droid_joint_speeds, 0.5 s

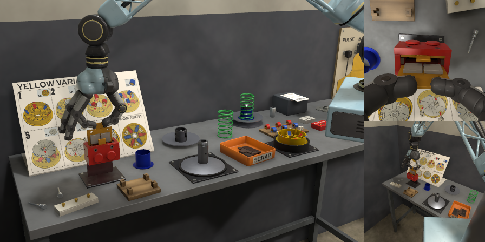R joints -20 48 6 80 -3 50 -29, 782 336 172, 1 5 -100, 57 82 4, 15, tips 0 -21 157, 30 95 176, 0 17 160, -30 96 175. Torso joints 609. Camera 68 1185 568, 44 -84 -33, -89 -46 0

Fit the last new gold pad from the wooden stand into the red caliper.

[0.00, 0.08, 0.00, 0.01, -0.01, -0.08, 0.00, 1.00, 0.000, 0.000, 0.000, 0.000, 0.000, 0.000, 0.000, 0.000, 0.000, 0.000, 0.000, 0.000, 0.000]
